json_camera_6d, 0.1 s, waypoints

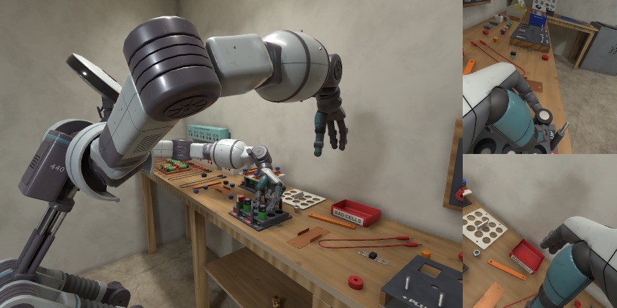R 308 -20 799, 3 98 21, 70 -17 70, 119, tips 21 -14 152, 30 130 154, 6 130 155. L 121 198 951, -42 82 -38, -78 -12 61, 12, tips 22 -37 152, 23 -84 154, 9 -56 79. Base. Camera 464, -3 -98 -20
{"right": {"position": [0.308, -0.020, 0.799], "rotation": [-0.717, -0.123, 0.686, 0.696, -0.166, 0.698], "gripper": 0.119, "thumb": [0.021, -0.014, 0.152], "index": [0.030, 0.130, 0.154], "middle": [0.006, 0.130, 0.155]}, "left": {"position": [0.121, 0.198, 0.951], "rotation": [-0.455, -0.557, -0.695, -0.784, -0.120, 0.609], "gripper": 0.012, "thumb": [0.022, -0.037, 0.152], "index": [0.023, -0.084, 0.154], "middle": [0.009, -0.056, 0.079]}, "base": [0.000, 0.000, 0.000]}

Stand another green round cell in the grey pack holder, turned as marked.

{"right": {"position": [0.308, -0.020, 0.799], "rotation": [-0.717, -0.123, 0.686, 0.697, -0.166, 0.698], "gripper": 0.119, "thumb": [0.021, -0.014, 0.152], "index": [0.030, 0.130, 0.154], "middle": [0.006, 0.130, 0.155]}, "left": {"position": [0.121, 0.198, 0.951], "rotation": [-0.455, -0.557, -0.695, -0.784, -0.120, 0.609], "gripper": 0.013, "thumb": [0.022, -0.036, 0.152], "index": [0.023, -0.084, 0.154], "middle": [0.009, -0.055, 0.079]}, "base": [0.000, 0.000, 0.000]}
